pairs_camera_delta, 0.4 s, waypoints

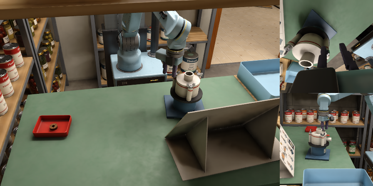R 135 -80 1018, -1 80 61, -80 -37 47, 32. Base. Camera 721, 1 -79 -61

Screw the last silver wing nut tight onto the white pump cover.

position x=+15 y=-18 z=+23 rotation rx=-0.1 ry=-0.1 rz=+0.1 | base forward=+0 left=+0 turn_left=+0.0
